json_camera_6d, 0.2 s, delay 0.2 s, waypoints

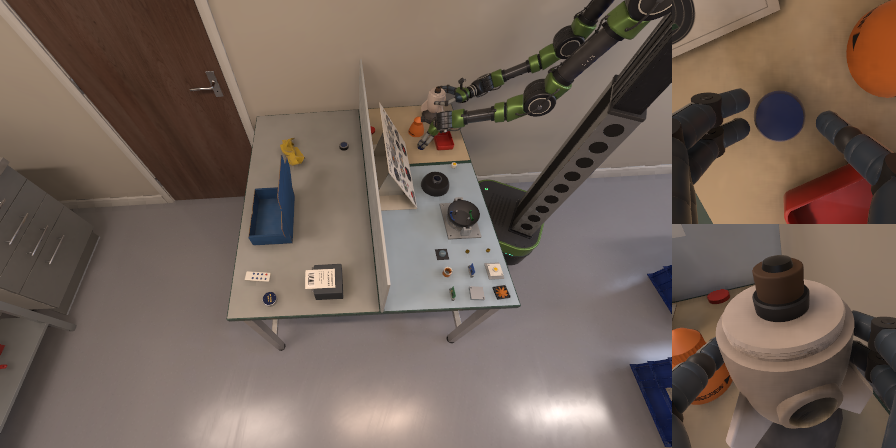R 530 -661 1623, -92 -5 39, 25 -83 49, 79, tips 0 -47 145, 12 49 146, -12 50 146. L 446 -425 1587, -27 35 90, 46 -77 44, 47, tips 0 32 145, 12 -32 147, -12 -32 146. Base. Camera 2003, -5 -52 -85
{"right": {"position": [0.530, -0.661, 1.623], "rotation": [-0.302, -0.552, -0.777, 0.255, -0.832, 0.492], "gripper": 0.079, "thumb": [0.000, -0.047, 0.145], "index": [0.012, 0.049, 0.146], "middle": [-0.012, 0.050, 0.146]}, "left": {"position": [0.446, -0.425, 1.587], "rotation": [-0.846, -0.530, -0.047, 0.459, -0.771, 0.441], "gripper": 0.047, "thumb": [0.000, 0.032, 0.145], "index": [0.012, -0.032, 0.147], "middle": [-0.012, -0.032, 0.146]}, "base": [0.000, 0.000, 0.000]}

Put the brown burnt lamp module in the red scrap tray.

{"right": {"position": [0.530, -0.661, 1.623], "rotation": [-0.310, -0.552, -0.774, 0.252, -0.833, 0.493], "gripper": 0.064, "thumb": [0.000, -0.019, 0.141], "index": [0.012, 0.025, 0.144], "middle": [-0.012, 0.029, 0.144]}, "left": {"position": [0.460, -0.502, 1.541], "rotation": [-0.887, -0.452, 0.091, 0.444, -0.784, 0.435], "gripper": 0.054, "thumb": [0.000, 0.036, 0.145], "index": [0.012, -0.035, 0.147], "middle": [-0.012, -0.035, 0.146]}, "base": [0.000, 0.000, 0.001]}
